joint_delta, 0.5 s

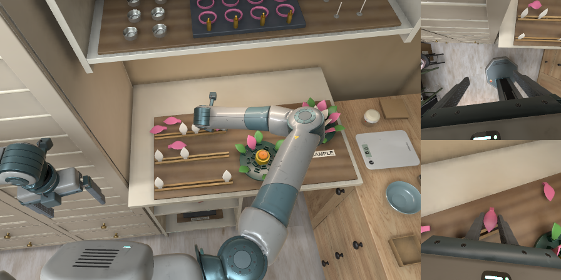R joints 87 48 -105 107 -128 81 106, 676 -357 33, 40 -32 -86, -62 -78 0, 39. L joints 117 37 -78 137 -55 93 -77, 344 140 322, 0 0 -100, 0 -100 0, 128. Torso joints 723. Base. Camera -17 -174 1120, 50 -10 -86, -26 -97 -4

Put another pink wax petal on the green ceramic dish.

R507502505501511506493498 B500500500
